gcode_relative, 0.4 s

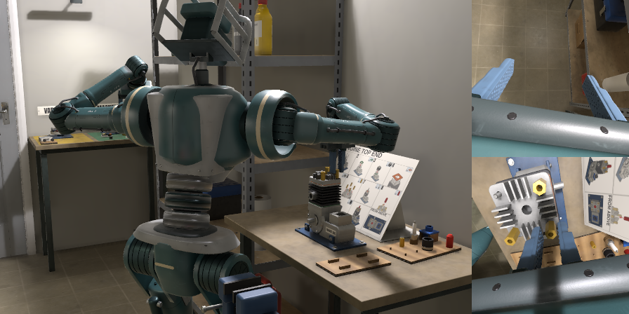R 503 -210 236, 0 0 -100, 85 -52 0, 21. L 339 530 422, 46 49 -74, 72 -69 0, 95. Base. Camera -1178 -864 612, 83 52 -18, 53 -85 -1

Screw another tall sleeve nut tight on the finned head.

T1 G91 G1 X-0.1 Y-0.3 Z0.1 A-0.1 B0.0 C50.0 S21.3
